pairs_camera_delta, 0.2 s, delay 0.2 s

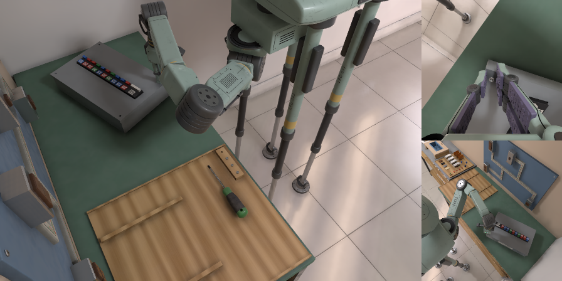R -163 -221 1203, 1 60 80, -33 76 -57, 15. Base. Camera 923, -1 -60 -80

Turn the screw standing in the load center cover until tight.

position x=-1 y=-4 z=+3 rotation rx=-0.3 ry=-31.8 rz=-42.7
